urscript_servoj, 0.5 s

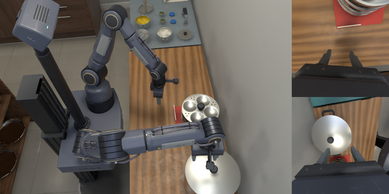R joints 13 30 21 63 -30 90 98, 538 -312 317, 0 0 -100, -100 4 0, 68. L joints -18 29 -3 116 -26 43 25, 392 126 121, 0 0 -100, -20 -98 0, 60. Torso joints 547. Base. Camera 369 -693 1276, -4 58 -81, 100 -4 -7
servoj([0.2352, 0.5251, 0.3603, 1.0987, -0.5252, 1.5743, 1.7033]) # right
rq_move(97) # right
servoj([-0.3173, 0.5118, -0.0530, 2.0270, -0.4608, 0.7529, 0.4341]) # left
rq_move(117) # left
set_torso([0.547])
set_base([0.000, 0.000, 0.0000])

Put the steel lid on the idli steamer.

halt
